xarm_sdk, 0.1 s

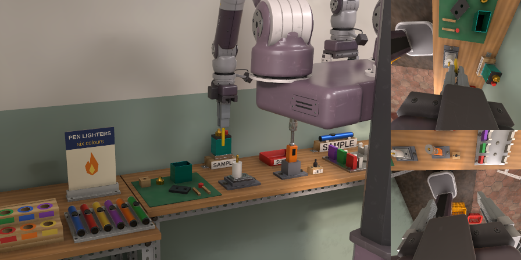R 294 -252 1126, 0 0 -100, 0 -100 0, 94. L 471 40 1000, 0 0 -100, 97 -22 0, 8. Base. Camera -730 900 1408, 81 -51 -28, -54 -84 0
right.set_servo_cartesian([293.6, -251.9, 1125.8, 180.0, 0.1, 0.0])
right.set_gripper_position(850)
left.set_servo_cartesian([470.9, 39.5, 999.8, 179.8, -0.2, 77.1])
left.set_gripper_position(75)
base.move(0.0, 0.0, 0.0)

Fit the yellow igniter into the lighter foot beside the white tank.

right.set_servo_cartesian([293.7, -251.7, 1125.8, 180.0, 0.2, 0.0])
left.set_servo_cartesian([446.2, -5.5, 983.0, 179.9, -0.2, 79.1])
left.set_gripper_position(0)
